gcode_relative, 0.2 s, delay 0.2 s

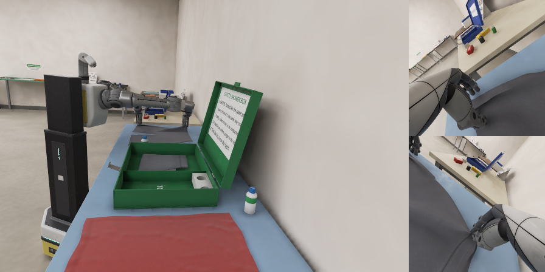R 702 -489 55, 0 0 -100, 86 50 0, 0, tips 20 55 130, 26 64 136, 6 60 135, -11 55 131. L 638 -63 26, 2 1 -100, -85 -53 -2, 57, tips 13 -14 134, 25 -88 135, 7 -88 135, -11 -88 131. Base. Camera -1268 -1308 557, 92 29 -26, 32 -94 8

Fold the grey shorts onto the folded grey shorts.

T2 G91 G1 X0.0 Y0.0 Z0.0 A0.0 B0.0 C0.0 S59.2
